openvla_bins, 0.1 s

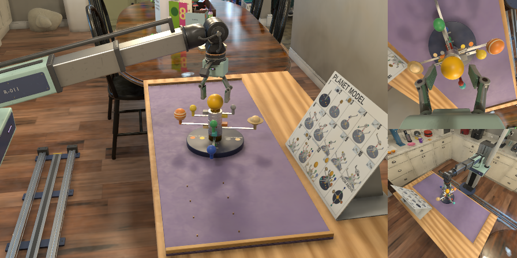R 71 -105 1555, 2 89 46, -93 -16 33, 70. Camera 819, -2 -88 -47

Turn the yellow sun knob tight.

124 114 120 128 128 128 255
